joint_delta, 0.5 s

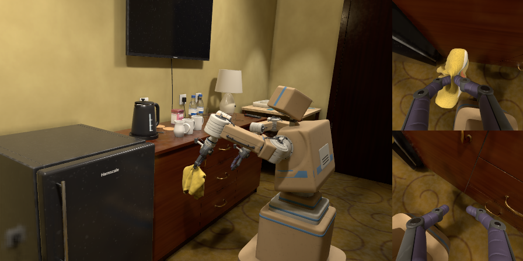R joints 103 29 -91 117 -68 -27 -132, 478 -104 577, 43 30 -85, 57 -82 0, 33, tips 0 -25 146, 0 24 146. L joints 131 39 -102 117 -84 -5 -93, 498 282 677, 43 8 -90, 18 -98 0, 0, tips 0 0 144, 0 -17 145. Torso joints 148. Base. Camera -388 1593 1232, 55 -80 -22, -81 -58 5

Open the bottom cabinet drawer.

R491500534511467489509499t500500500i500500500 L522502496514501503511500t500477484i500537478 T478 B500500500
